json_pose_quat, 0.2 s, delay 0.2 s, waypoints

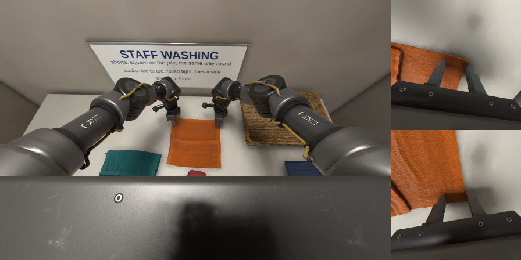R 573 -130 31, 0 0 -100, 100 -4 0, 45. L 587 128 32, 0 0 -100, 100 -4 0, 44. Base. Head 0 63. Camera 114 0 817, 45 0 -89, 0 -100 0
{"right": {"position": [0.573, -0.130, 0.031], "rotation": [0.001, 0.721, 0.693, -0.001], "gripper": 0.045}, "left": {"position": [0.587, 0.128, 0.032], "rotation": [0.001, -0.720, -0.694, 0.000], "gripper": 0.044}, "base": [0.000, 0.000, 0.000], "head": [0.000, 1.099]}

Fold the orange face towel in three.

{"right": {"position": [0.574, -0.130, 0.028]}, "left": {"position": [0.585, 0.128, 0.029], "rotation": [0.000, -0.720, -0.694, -0.001]}, "base": [0.001, 0.000, 0.000], "head": [-0.002, 1.098]}
